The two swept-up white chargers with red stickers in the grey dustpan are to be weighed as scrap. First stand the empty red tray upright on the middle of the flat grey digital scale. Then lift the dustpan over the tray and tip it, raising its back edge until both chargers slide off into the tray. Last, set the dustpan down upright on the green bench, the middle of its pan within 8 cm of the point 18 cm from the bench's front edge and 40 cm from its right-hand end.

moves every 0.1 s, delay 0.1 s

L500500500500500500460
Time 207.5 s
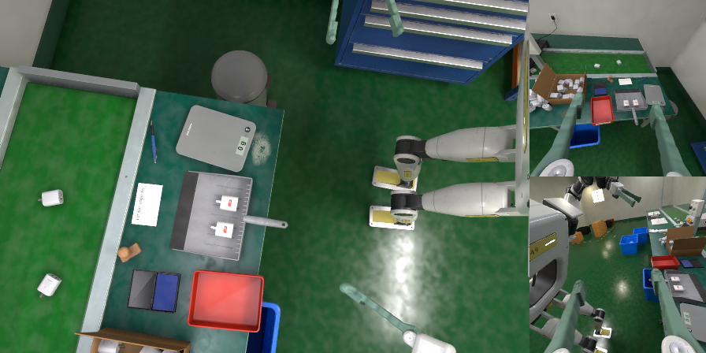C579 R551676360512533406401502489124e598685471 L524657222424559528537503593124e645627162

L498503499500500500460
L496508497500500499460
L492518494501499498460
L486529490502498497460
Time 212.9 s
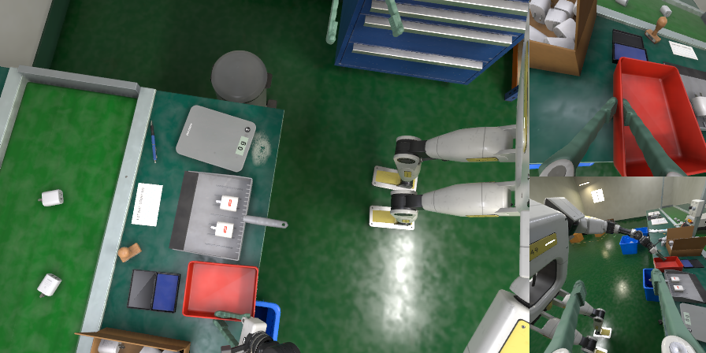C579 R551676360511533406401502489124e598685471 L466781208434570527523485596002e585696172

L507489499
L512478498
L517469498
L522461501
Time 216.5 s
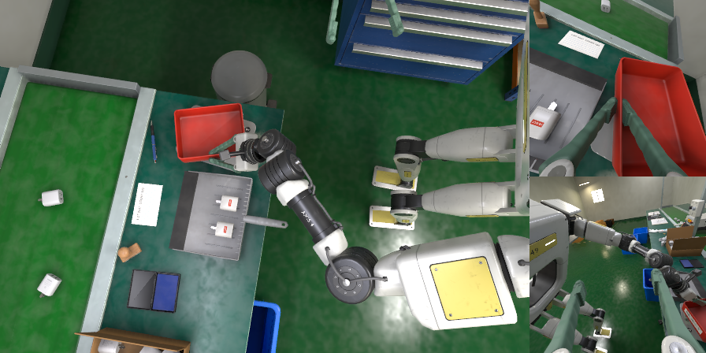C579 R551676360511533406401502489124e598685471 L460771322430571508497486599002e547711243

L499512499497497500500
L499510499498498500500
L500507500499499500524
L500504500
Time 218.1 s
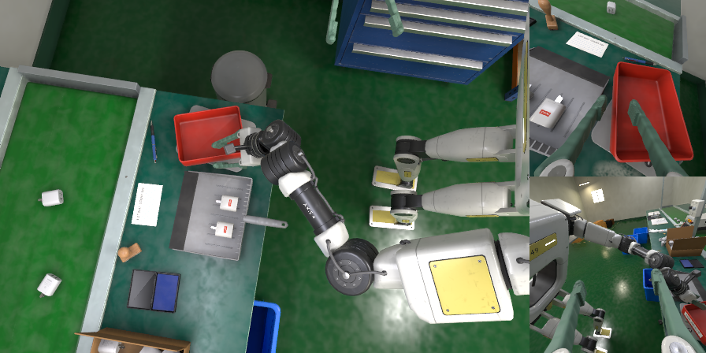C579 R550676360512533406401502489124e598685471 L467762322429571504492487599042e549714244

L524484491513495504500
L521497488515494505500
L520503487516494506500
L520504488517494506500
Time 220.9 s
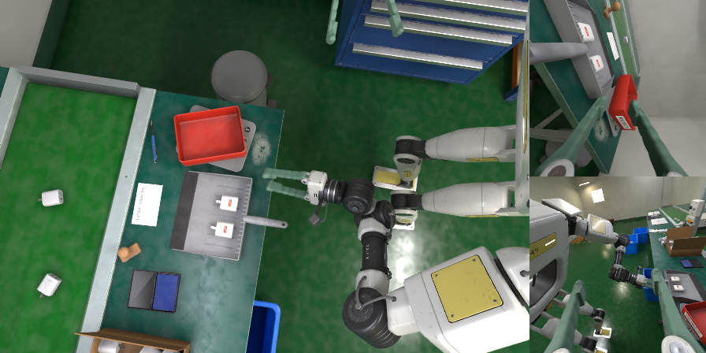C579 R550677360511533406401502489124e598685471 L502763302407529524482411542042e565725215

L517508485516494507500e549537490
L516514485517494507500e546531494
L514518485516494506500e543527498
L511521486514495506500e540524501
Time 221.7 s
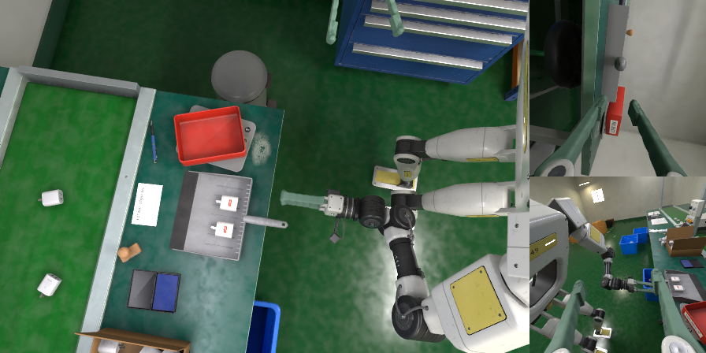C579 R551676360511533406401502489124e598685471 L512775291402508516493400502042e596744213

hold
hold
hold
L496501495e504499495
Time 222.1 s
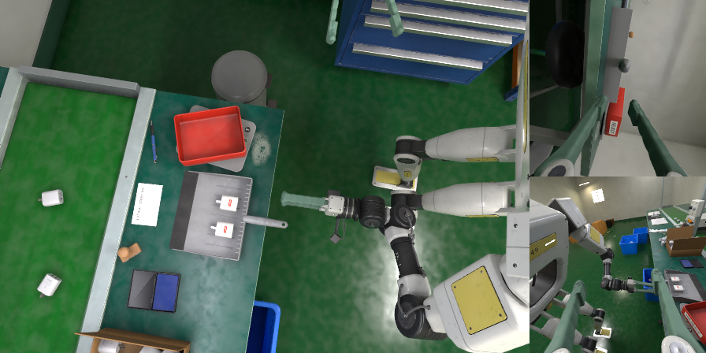C579 R551676360511533406401502489124e598685471 L512775291402507516493400501042e596745213

L490501490e508498490
L484501482e510497485
L479501476501500501500e511495482
L477502473e508493482
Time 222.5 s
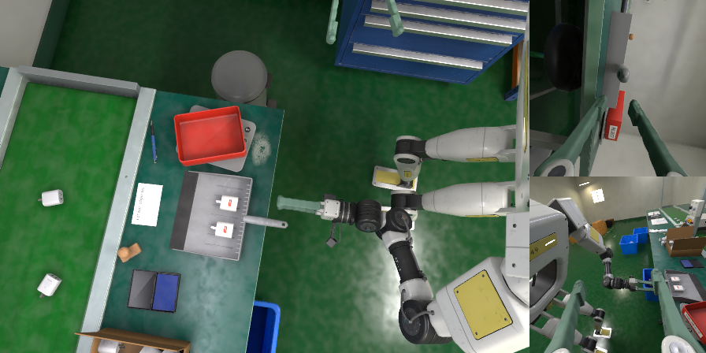C579 R551677360511533406401502489124e598685471 L507776285401507516493400501042e600743208

L477502474500500501494
L482501480
L488500487500500500460
L495500494500501500461
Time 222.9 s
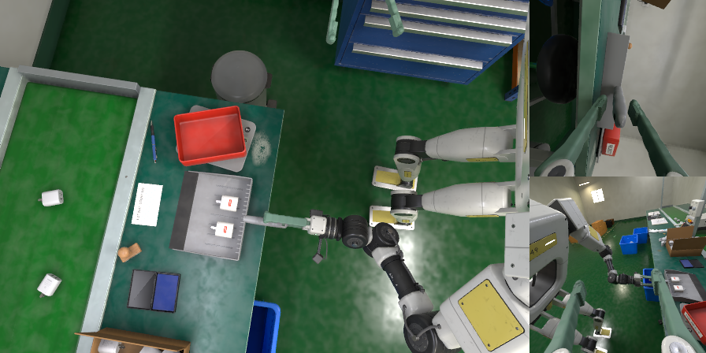C579 R550676360511533406401502489124e598685471 L498776276401506516494400501033e600740203

L499500498500500501500
L500499500500500503500
L500499500501500504500
L500499500501500504500
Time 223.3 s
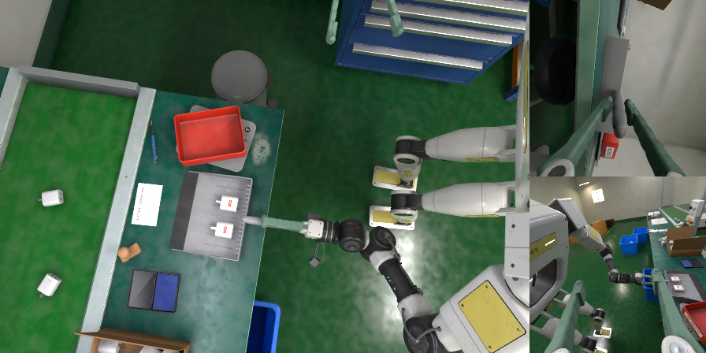C579 R550676360511533406401502489124e598685471 L497776275401503516497400500020e600741203

L500499500500500504500
hold
hold
hold
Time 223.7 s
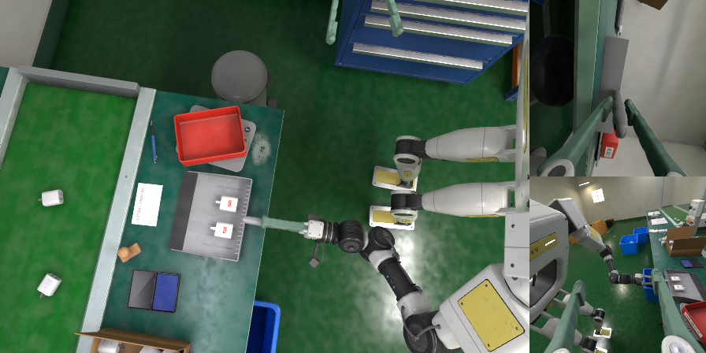C579 R550676360511533406401502489124e598685471 L497777275401501516499400500020e600741204

L500498500501500502500
hold
L500494500
L500489499
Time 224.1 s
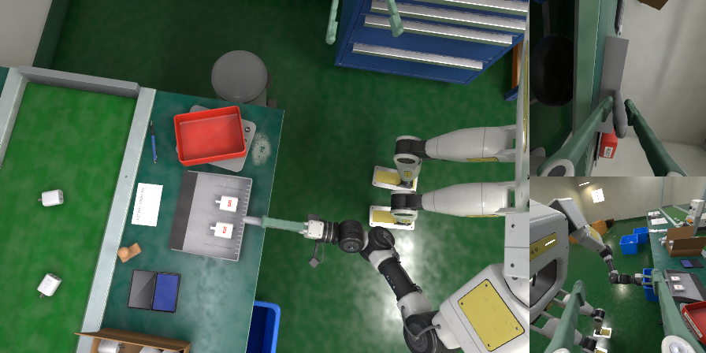C579 R550676360511533406401502489124e598685471 L497776275401501516499400500020e600741204

L500480498
L500471497
L499460495500500503500
L498454494e492484482
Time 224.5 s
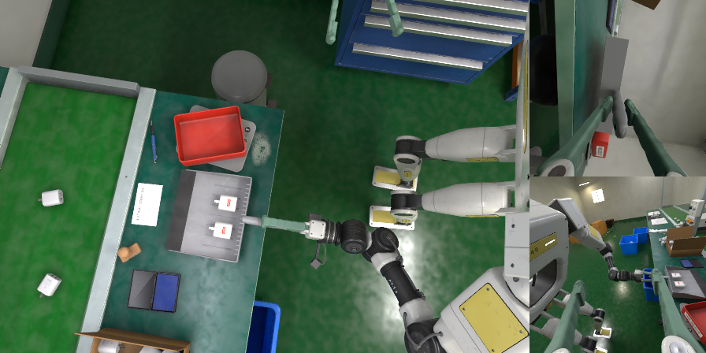C579 R550676360512533406401502489124e598685471 L497764273401501516499400500020e599737198

L495454494501505503500
L492459494501510503500
L491474495500514503500
L490490496500517503500
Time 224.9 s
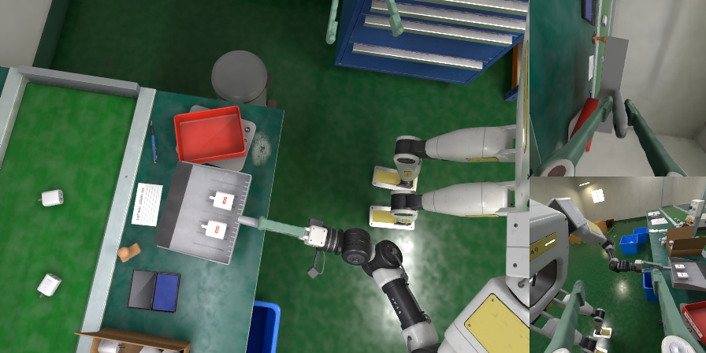C579 R550676360511533406401502489124e598685471 L494747271405499533501400500020e595723184

L489499496500518502500
L489501497500517500500
L490502497500517500500
L491501496500517501500
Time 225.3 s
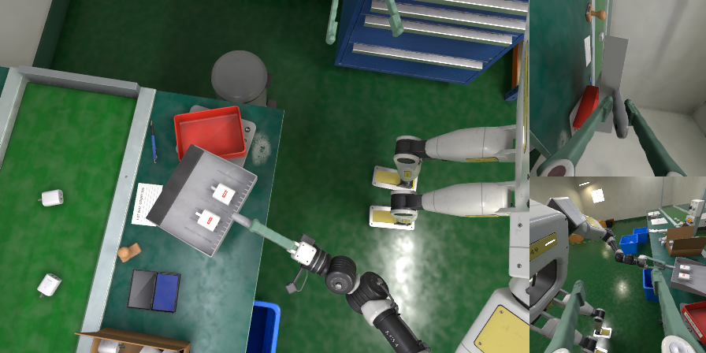C579 R550676360511533406401502489124e598685471 L489748270418499558501400500020e593710175

L490501496500517500500
L490501496500516500500
L490501496500516501500
L490501496500516501500
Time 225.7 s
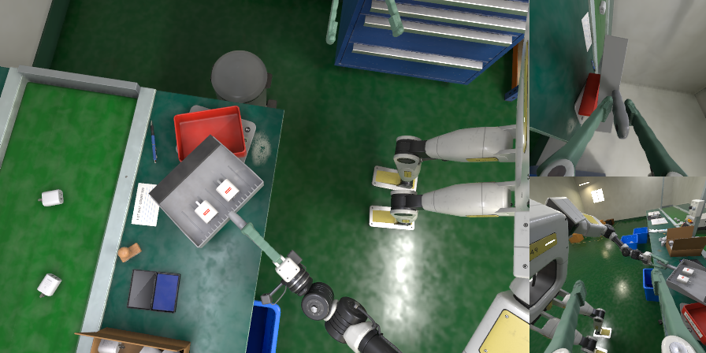C579 R550676360511533406401502489124e598685471 L485748268434501575500400500020e589704174

L490500497500516501500
L491500497500516501500
L492500497500516500500
L492500497500515500500
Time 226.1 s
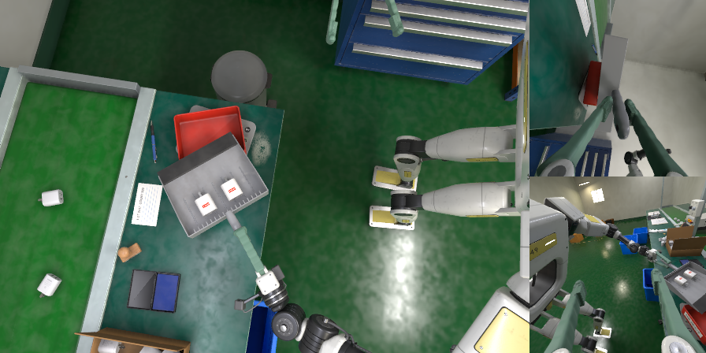C579 R550676360511533406401502489124e598685471 L481749266460502591499400502020e580703179

L493499497501512501500
L494499498501510501500
L496500499501506501500
L498499499501503501500
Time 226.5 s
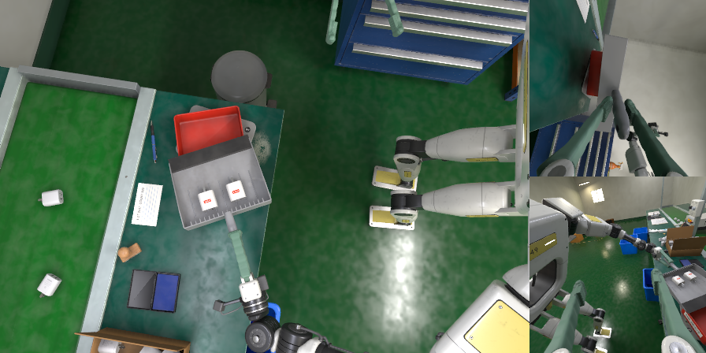C579 R550677360511533406401502489124e598685471 L478749265472503596500400503020e572703186

L500500500502501500500
L500498500
L500499500502500501500
L500498500
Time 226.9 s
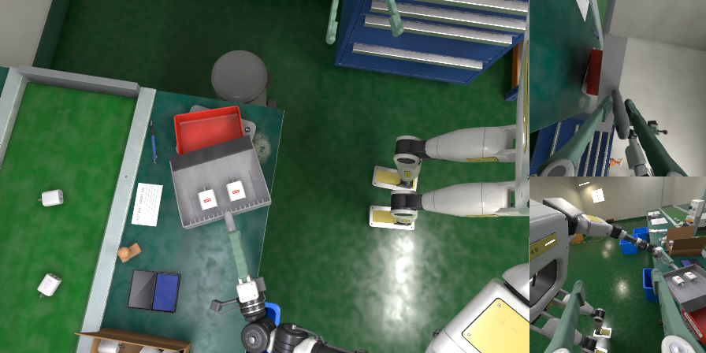C579 R550676360511533406401502489124e598685471 L478749265474502596499400502020e571704187

L500498500502500501500
hold
hold
L501495502500500500500
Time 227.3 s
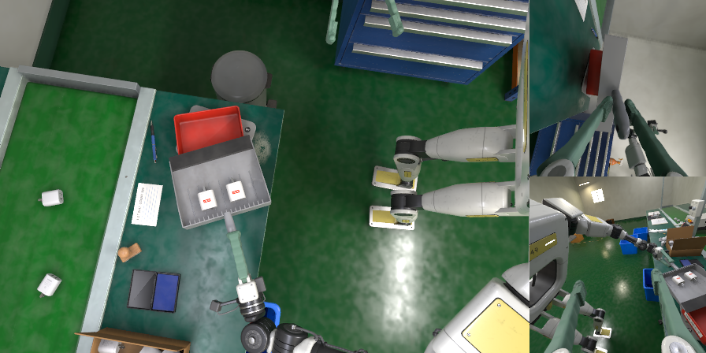C579 R550676360511533406401502489124e598685471 L478749265473502596500400502020e571704187

L501491504497501499500
L500483506494502498500
L501477508491502497500
L501477508491501497500e495462488
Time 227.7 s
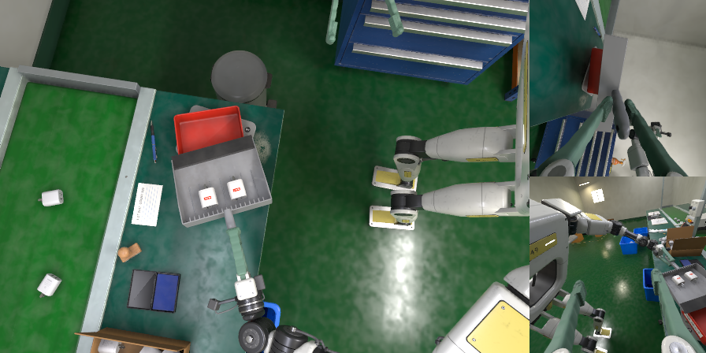C579 R550676360512533406401502489124e598685471 L478742268475517596495401516020e570692182

L500480508493501498500e495468493
L499483507495501499500e497480496
L499484507496500499500e498485497
L498485507496500499500e497487499
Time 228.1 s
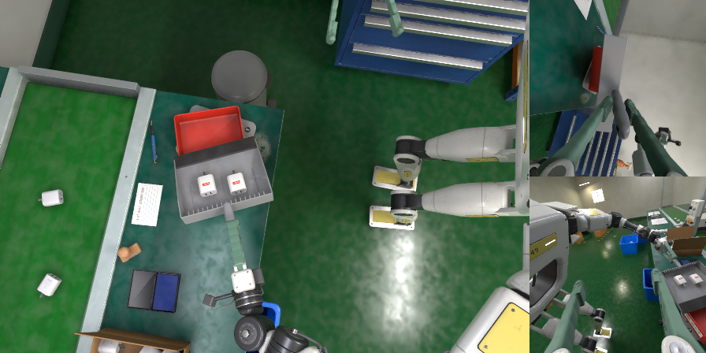C579 R550676360512533406401502489124e598685471 L478735271476528593492404527020e568680179

L498485507496500499500e497488500
L498486508496500499500e498488500
L498484509496500499500e496487501
L497481513494501498500e491483505
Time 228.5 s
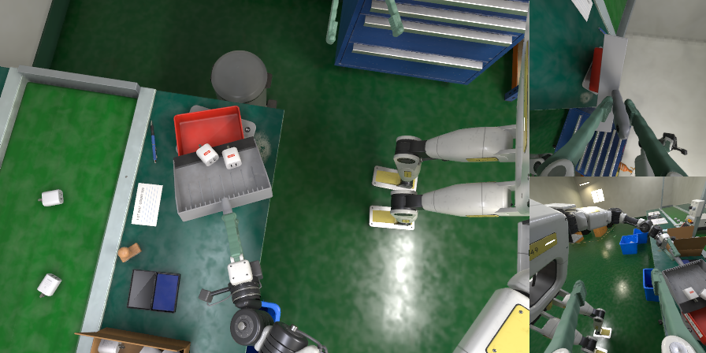C579 R550677360511533406401503489124e598685471 L477729275477538590489408537020e566673179

L495476516491501497500e487478509
L494473521489500497500e483474513
L494472524488500497500e480471518
L494474526488500497500e478470526
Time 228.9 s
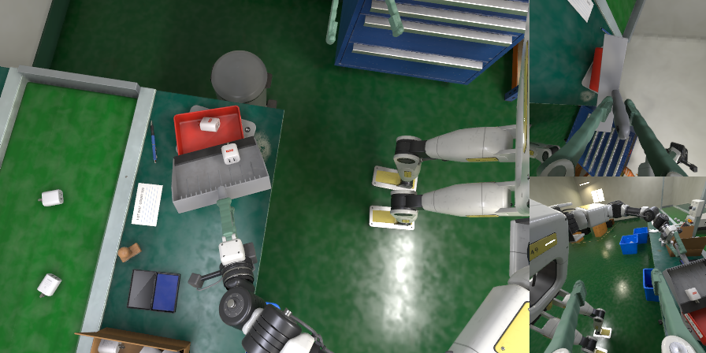C579 R551677360512533406401503489124e598685471 L475718284481557580485418555020e559660185

Re500501500 L493475527488500497500e476469532
Re498504500 L492477528487500497500e475468539
L493482528486499496500e475469545
Re500499500 L490474532487499497500e477465553
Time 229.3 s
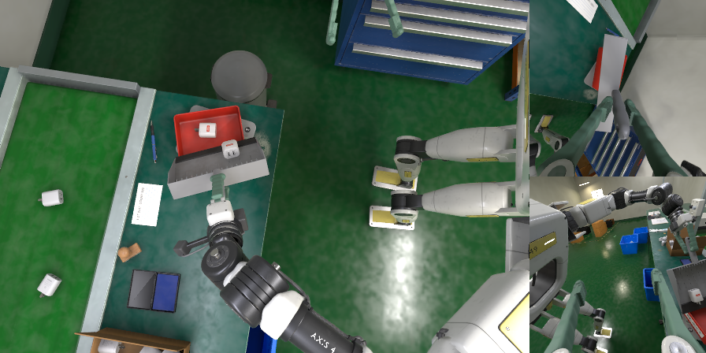C579 R550676360511533406401502489124e598684471 L471707297485575565480434572020e548645202

L492481532487500497500e481468559
L493488530487500497500e485472563
L490483529489499499500e489474565
L494490522492499499500e493484552
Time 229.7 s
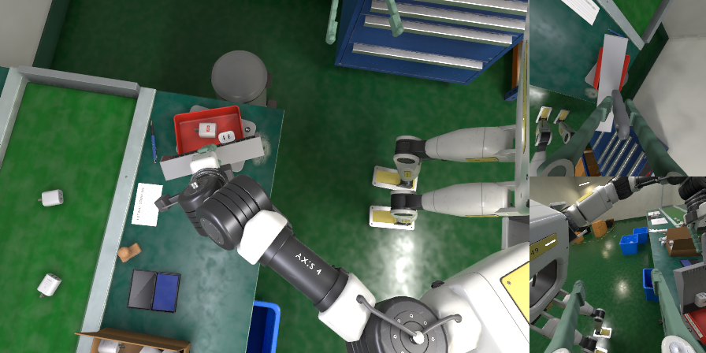C579 R550676360512533406401502489124e597685471 L468702308490586549477450583020e541631230

L497495514496499500500e497492533
Le499497516
L500499500500500501500
hold
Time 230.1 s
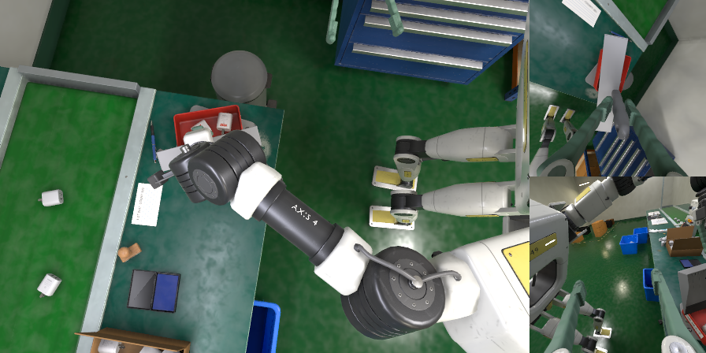C579 R550676360511533406401502489124e597685471 L467701312490589545476454585020e540629238

L501499500500500500500
hold
L501501495501499500500
L503502488504499501500
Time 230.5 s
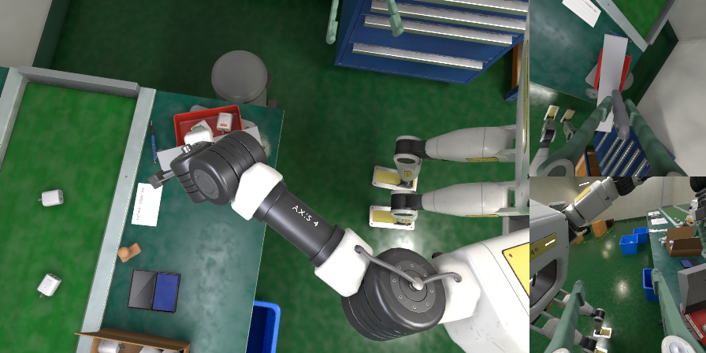C579 R550676361512533406401502489124e597685471 L467701311489589545476454585020e541629237

L506504479508498503500
L509506471511496504500
L511508466513496504500
L513511464514496504500e525529433
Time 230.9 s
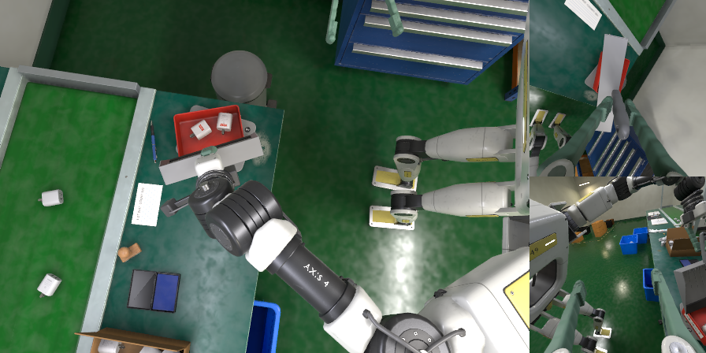C579 R550676360511533406401502489124e597685471 L470704300481580557475440576020e546638211

L513514465515495505500e532530435
Re500498501 L514517465515494506500e537535440
L516520464515494506500
L515519465516494506500
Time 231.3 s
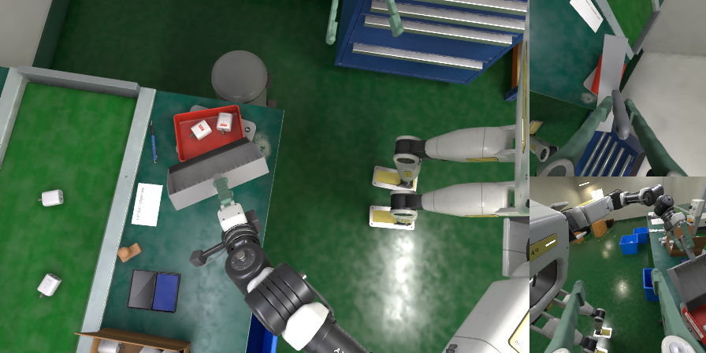C579 R550676360511533406401502489124e598685471 L476711284468563571475422558020e562653183

L517526468515493506500
L518524472514491508500
L520523476512489508500
L520520481510487507500
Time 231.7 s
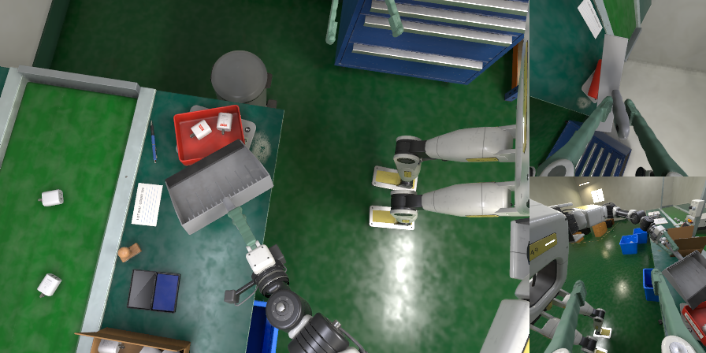C579 R550677360511533406401502489124e598685471 L484723271451542576478409536020e581667168

L520518487508486507500
L518518491506485508500
L517518494506485508500
L515517497506485507500
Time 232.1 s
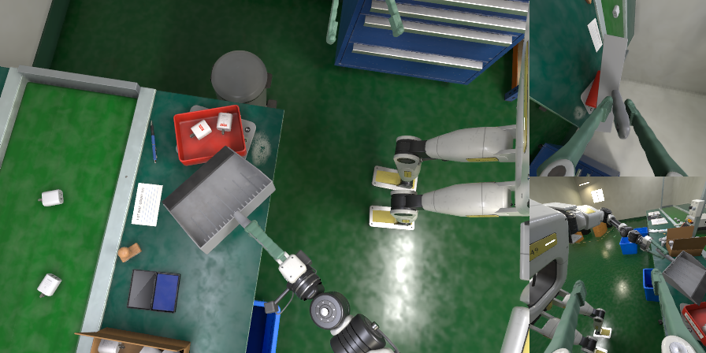C579 R550676360511533406401502489124e598685471 L493732266427527563483404521020e590674163

L513517499506485507500e491522508
L510517501506485508500
L508518502506485508500
L506519504506485507500
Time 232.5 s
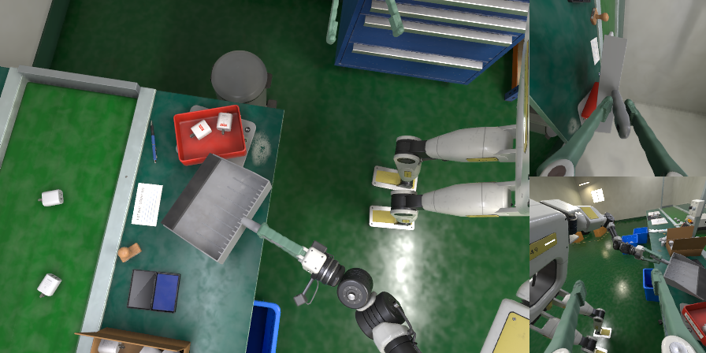C579 R550677360511533406401502489124e598685471 L498741266412514545489401511020e585688170

L504518506506485508500
L501518509506485509500
L499521510506485508500e496564545
L498529509505487507500e510562543
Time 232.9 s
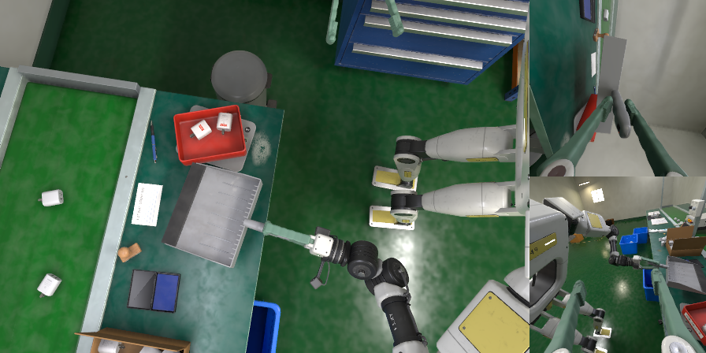C579 R550677360511533406401503489124e598685471 L499751270403502523498400501020e580714186

L497536507504490506500e522556537
L498539504503495504500e528544527
L499539502e529532518
L498535501500500501500e527524514
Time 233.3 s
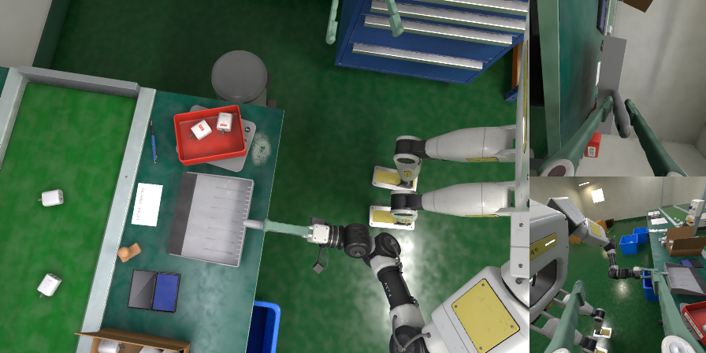C579 R551676360511533406401502489124e598685471 L498768271401497516503400498020e591733199

L499529501e523520513
L499520501e516514510
L499511500e509508506
hold
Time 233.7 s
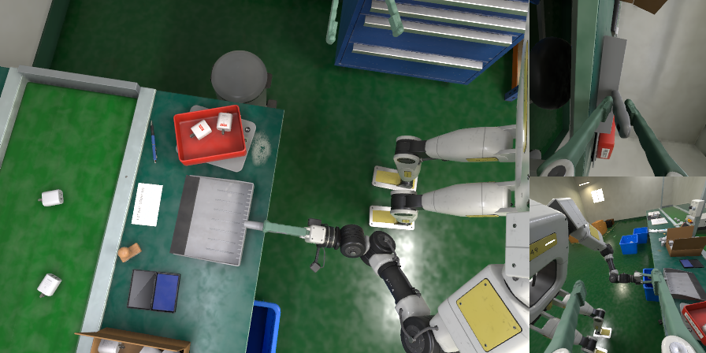C579 R551676360511533406401502489124e598685471 L498776271401496516504400499020e598740203

L500502500
L500500500
hold
L500500500500500500517
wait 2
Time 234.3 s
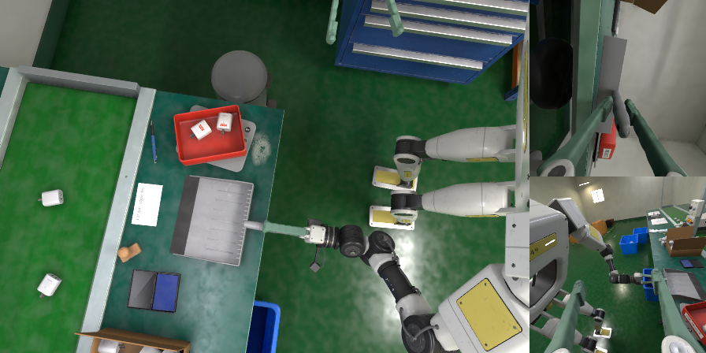C579 R551676360511533406401502489124e598685471 L498776271401497516503400499021e598740203

hold
hold
hold
L501500499500500499500
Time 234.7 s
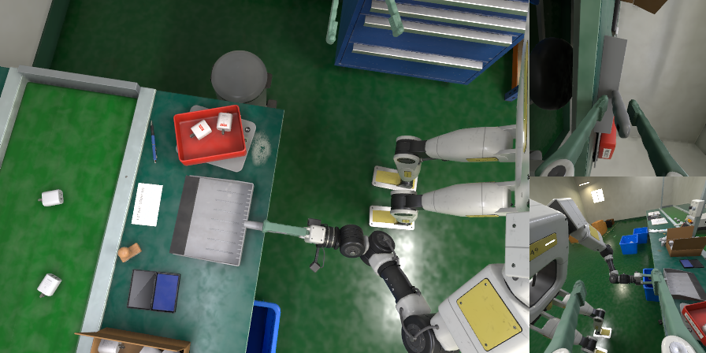C579 R551676360511533406401502489124e598685471 L498776271401496516503400499038e598740203

L503500495500500498500
L507499488500500496500
L515499479499500493500
L521497470499500491522
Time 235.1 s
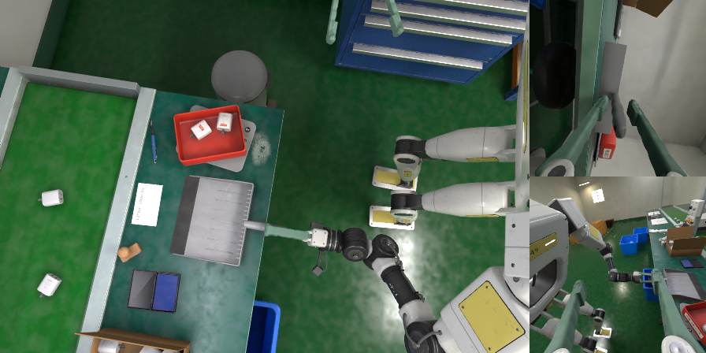C579 R550677360512533406401502489124e598685471 L501776266401503516497400500038e601736196

L525492464499500489500
L526486462498500489500
L525482466498500491500
L521481473499500493500
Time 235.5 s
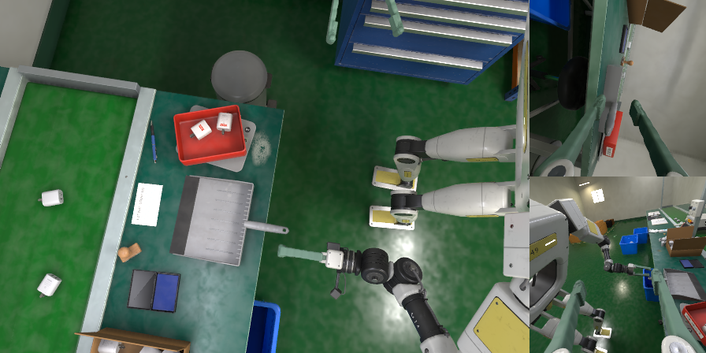C579 R551676360511533406401502489124e598685471 L513771250403519515481402502060e606720177

L514486482500500495500e502472479
L507492489500500497500
L502497495
L501499499
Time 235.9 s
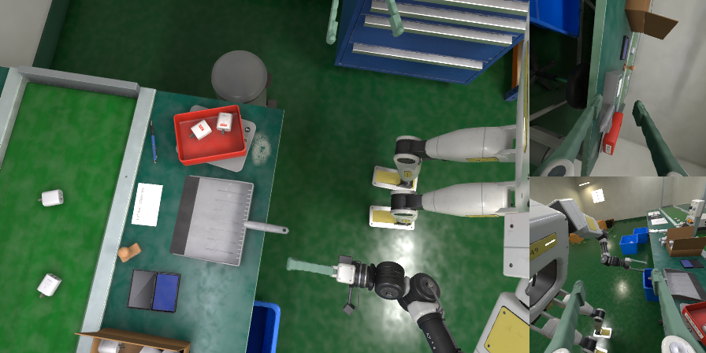C579 R550676360512533406401502489124e598685471 L517766244404525515475403503060e607712171

hold
hold
hold
hold
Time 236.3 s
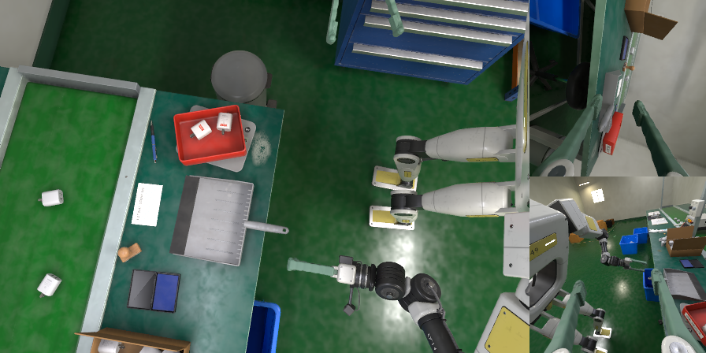C579 R551676360511533406401502489124e598685471 L517766245404525515475403503060e607712171

hold
hold
hold
hold
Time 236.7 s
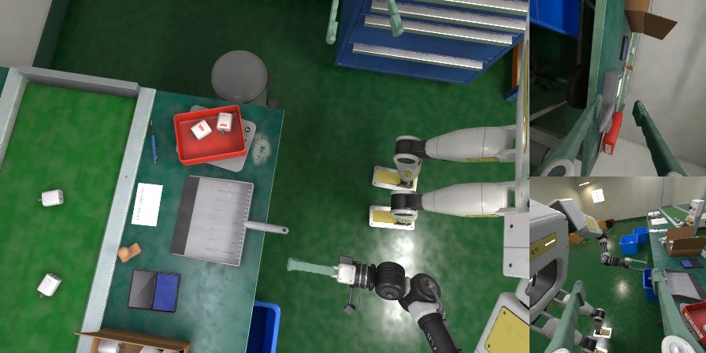C579 R551676360511533406401502489124e598685471 L517766245404525515476403502060e607712171

done
